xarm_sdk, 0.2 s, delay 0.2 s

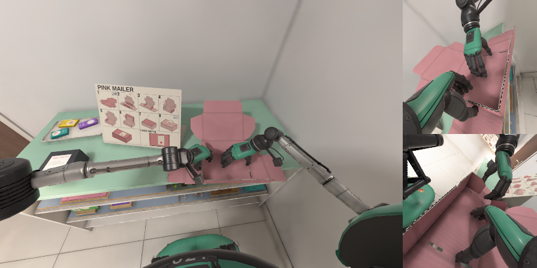R 420 -225 15, 5 1 -100, 7 100 2, 96, tips 16 -9 123, 21 106 124, 4 106 125, -13 107 122, -28 104 102. L 421 -73 52, 11 -14 -98, -58 79 -17, 40, tips 14 -19 124, 21 -75 125, 4 -74 125, -12 -75 122, -27 -77 110. Base. Head -8 42. Camera 120 -11 573, 67 -10 -73, -14 -99 1
right.set_servo_cartesian([420.4, -224.5, 15.3, 179.0, 2.5, 176.0])
right.set_gripper_position(850)
right.move_thumb(15.7, -9.1, 122.8)
right.move_index(21.2, 106.1, 124.0)
right.move_middle(4.2, 106.1, 124.9)
right.move_ring(-12.5, 106.7, 121.6)
right.move_little(-28.0, 104.4, 102.2)
left.set_servo_cartesian([420.9, -72.5, 52.4, -170.0, 0.3, -143.5])
left.set_gripper_position(357)
left.move_thumb(13.9, -19.0, 124.1)
left.move_index(20.7, -74.6, 125.1)
left.move_middle(4.2, -74.0, 124.9)
left.move_ring(-12.4, -75.1, 121.8)
left.move_little(-27.4, -77.3, 109.5)
base.move(0.0, 0.0, 0.0)
head.move(-8.0, 42.0)

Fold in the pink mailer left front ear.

right.set_servo_cartesian([418.8, -226.6, 8.5, 180.1, 2.1, 176.2])
right.set_gripper_position(756)
right.move_thumb(16.3, -7.1, 123.9)
right.move_index(21.2, 106.2, 124.5)
right.move_middle(4.8, 99.1, 126.5)
right.move_ring(-12.6, 106.7, 121.6)
right.move_little(-28.2, 104.3, 102.2)
left.set_servo_cartesian([412.7, -101.2, 52.7, -170.0, 0.2, -137.7])
left.set_gripper_position(333)
left.move_thumb(14.4, -21.4, 123.5)
left.move_index(20.7, -74.7, 125.0)
left.move_middle(4.3, -74.1, 124.9)
left.move_ring(-12.4, -75.3, 121.8)
left.move_little(-27.3, -76.7, 109.5)
base.move(-0.2, -0.1, 0.0)
